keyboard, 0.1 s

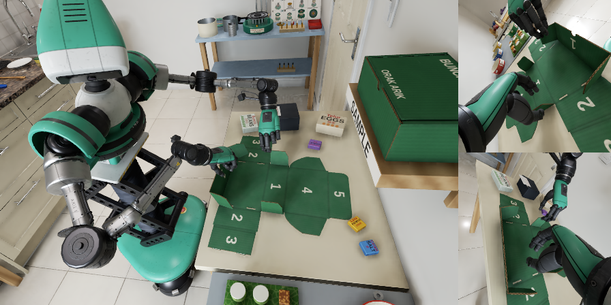R -88 659 607, 12 99 2, 76 -11 64, 20, tips 15 29 125, 24 64 126, 7 64 126, -10 40 66, -22 39 59. L 76 675 741, 15 99 -3, 23 -1 97, 40, tips 15 -19 124, 24 -74 125, 6 -74 125, -10 -40 66, -22 -39 60. Base. Camera 784, -8 69 72, 99 11 0

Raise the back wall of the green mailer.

R> a4 f1 w16 i1 e6 l1 L> d19 f3 s4
